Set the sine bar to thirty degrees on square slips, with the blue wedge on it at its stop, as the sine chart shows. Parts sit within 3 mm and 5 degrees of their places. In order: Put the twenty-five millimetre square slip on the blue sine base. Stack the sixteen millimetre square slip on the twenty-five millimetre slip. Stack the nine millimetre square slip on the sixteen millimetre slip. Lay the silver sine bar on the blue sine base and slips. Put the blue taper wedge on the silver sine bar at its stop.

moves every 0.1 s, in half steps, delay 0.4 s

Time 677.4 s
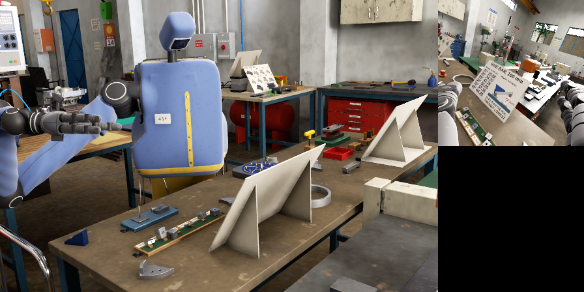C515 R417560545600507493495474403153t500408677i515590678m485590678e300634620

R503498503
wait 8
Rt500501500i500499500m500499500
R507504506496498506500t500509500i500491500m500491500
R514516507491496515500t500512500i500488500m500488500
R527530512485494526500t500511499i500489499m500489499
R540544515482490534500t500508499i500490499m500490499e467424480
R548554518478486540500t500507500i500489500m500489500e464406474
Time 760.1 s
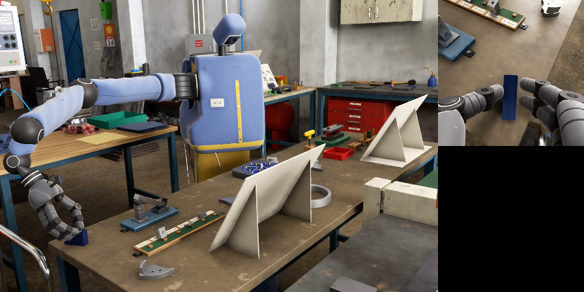C515 R387638543562577484475500403023t500477674i515522677m485523676e366552668

hold
hold
hold
R502496505
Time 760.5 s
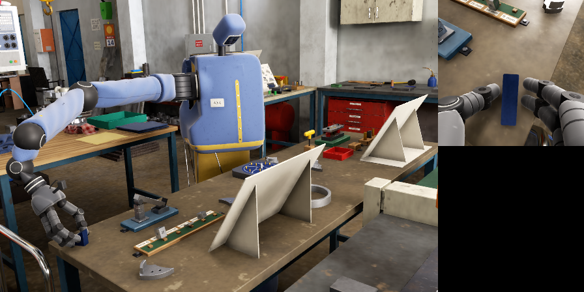C515 R388642543562577484475500403035t500471677i515529678m485528678e366554668

R503496507
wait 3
R502498504t500509500i500492500m500492500
R500496504t500503499i500499500m500499500
R500496504t500510497i500493498m500493498
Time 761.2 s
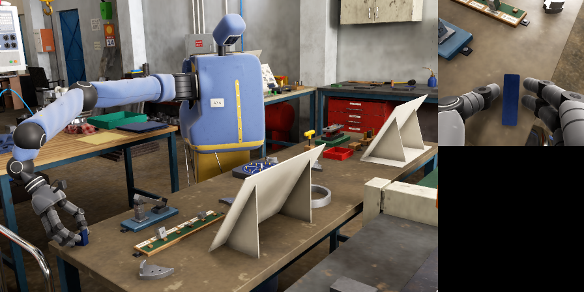C515 R388642543562577484475500403036t500471677i515529678m485528678e365554669

Rt500506500i500495500m500495500
Rt500499501i500496501m500496501
Rt500499501i500501501m500501501
Rt500509496i500495498m500494498
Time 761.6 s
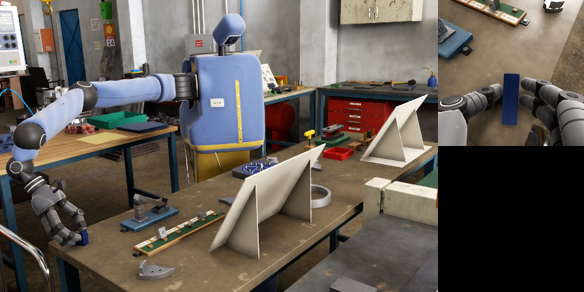C515 R388642543562577484475500403027t500476676i515525678m485525678e365554669

Rt500519492i500487495m500487495
R502494505t500522490i500484493m500483493
R502482504
R502464505498500501500t500521491i500483494m500482494
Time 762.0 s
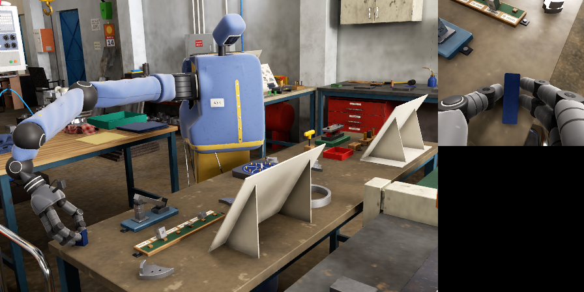C515 R388642543562577484475500403023t500477677i515523678m485523678e365554669

R508438508495498504500
R512412512493494510500e497450508
R526398524488486523500m500482493
R540394535483480536500
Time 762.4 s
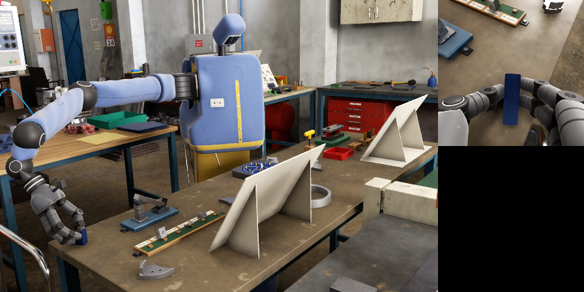C515 R388641543562577484475500403018t500480675i515521677m485521677e365554669

R556404547476476545500
R570420559474470549500
R585446569477462547500
R597466575484456542500
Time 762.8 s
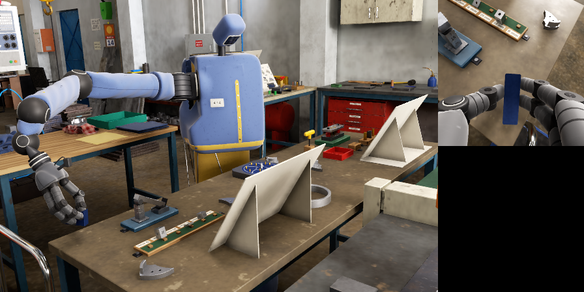C515 R391624546553582482482490402018t500481675i515521677m485521678e360543674

R601486580493452534500
R602496582505448526500e536460482
R602502582517446519500e562452462
R602502582528446514500e583454446
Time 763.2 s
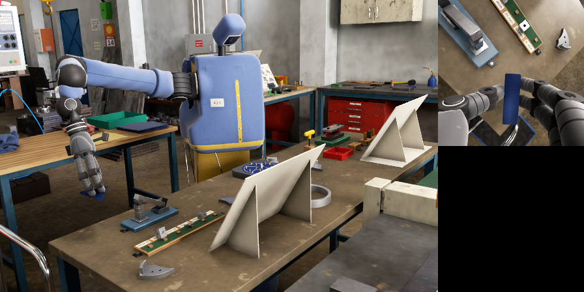C515 R406610559528593475511471405018t500480675i515521677m485521678e352528685

R600506578533452510500e591464440
R597512575533458510500e599464441
R577528560523470507500e577480453
R554546544513482505500e546504466
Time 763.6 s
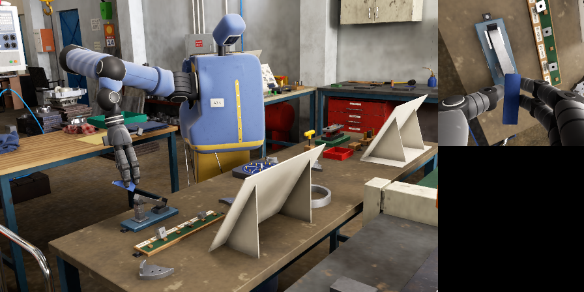C515 R426611576518597487550480416018t500480675i515521677m485521678e357519684

R527550525507492501500e522522475
R511540510e512524482
R505518502
R503502503
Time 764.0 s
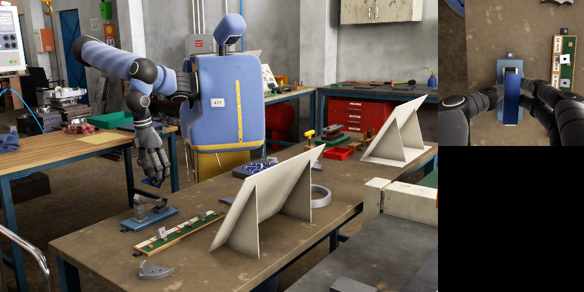C515 R444616590512599509572498430018t500480675i515521677m485521678e374511674

R503494503500500500500
hold
hold
hold
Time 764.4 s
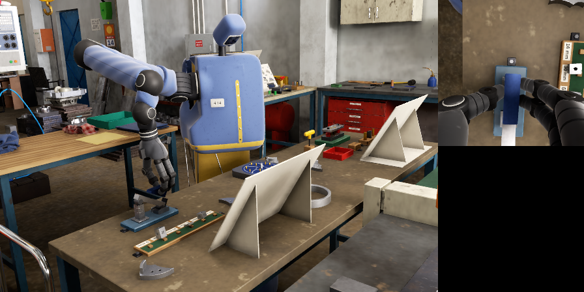C515 R446624592511599512573499432018t500480675i515521677m485521678e376514671

hold
R501494502
hold
R501494502
hold
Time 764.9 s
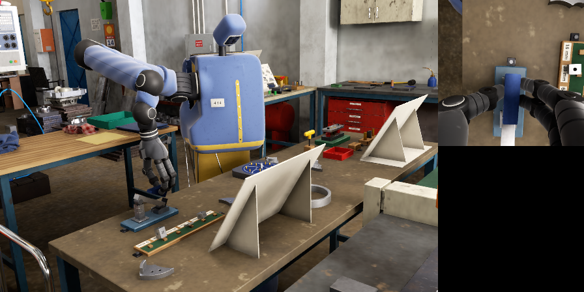C515 R446624592511599512573500432018t500480675i515521677m485521678e376514671

hold
R502496504
R502500504498500501500
R502504504
R502506504499500503500
R501506502497500503500
R502504504
R502504504496498502500
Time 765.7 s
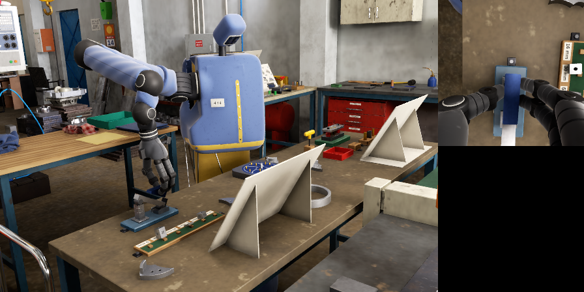C515 R446624592511599511573499432018t500480675i515521677m485521678e376514671

R502504504
R502506504
R502506504
R502504504499500503500
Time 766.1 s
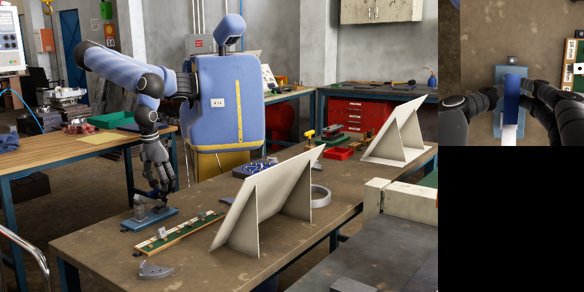C515 R446627592510599510573500432018t500480675i515521677m485521678e376515671

hold
R501494502500500500500
hold
hold
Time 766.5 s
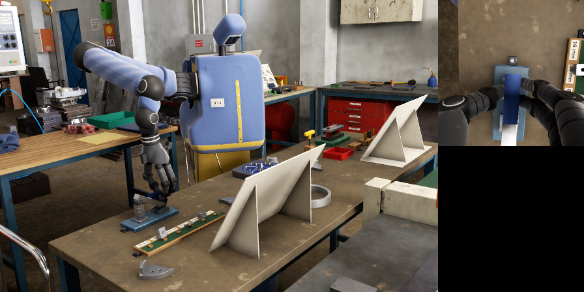C515 R446629593509599509574499433018t500480675i515521677m485521678e376516671

hold
hold
hold
hold
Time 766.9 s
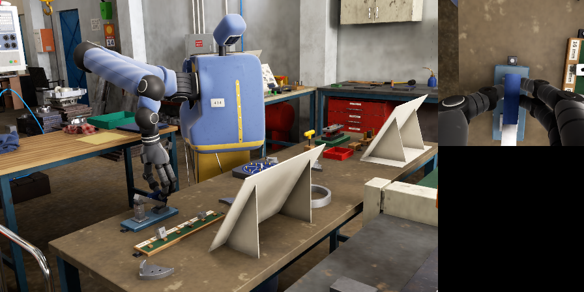C515 R446629593509599509574499433018t500480675i515521677m485521678e376516671

R502496504
hold
R504498505
hold
hold
R501496502
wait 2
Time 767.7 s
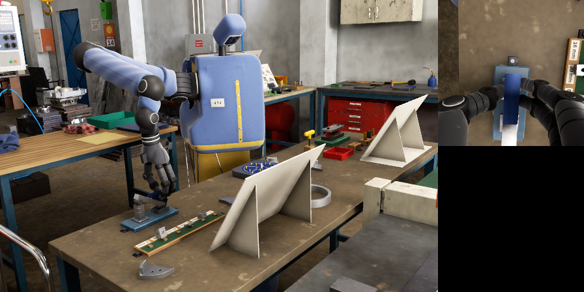C515 R446629593509599509574499433018t500480675i515521677m485521678e375517671

hold
hold
Rt500520492m500481492
R501498502t500511496i500491497m500489496
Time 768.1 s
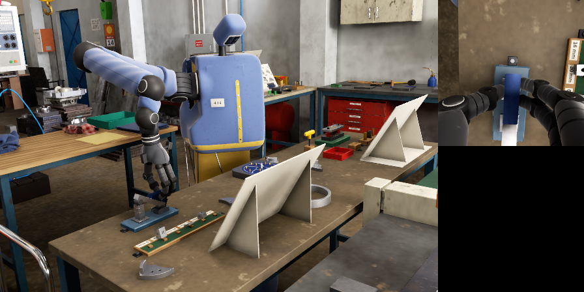C515 R446629593509599509574500433018t500480675i515521677m485521678e375517671

Rt500501500i500499500m500499500
Rt500499500i500501500m500501500
Rt500498500i500503500m500503500
Rt500497500i500504500m500504500
R503498503
Rt500498499
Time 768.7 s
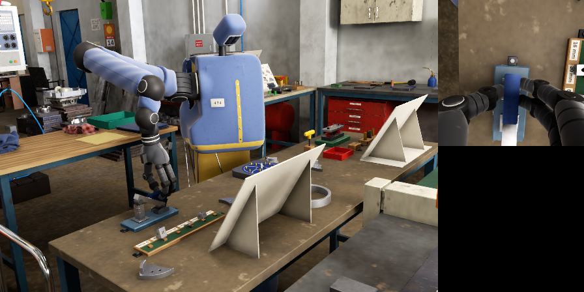C515 R446629593509599509574499433020t500479676i515522677m485522678e375517671

Rt500497500
Rt500497500i500501500m500501500
Rt500497501
Rm500501500
